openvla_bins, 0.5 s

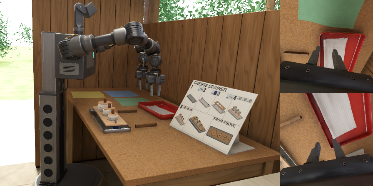R 97 6 1617, -1 98 21, 96 -5 28, 36. L 25 -36 1805, -1 98 21, 96 -5 28, 36. Base. Camera 458, 6 -98 -19

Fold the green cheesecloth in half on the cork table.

50 116 133 124 177 142 74 98 117 145 124 177 144 74 128 128 128
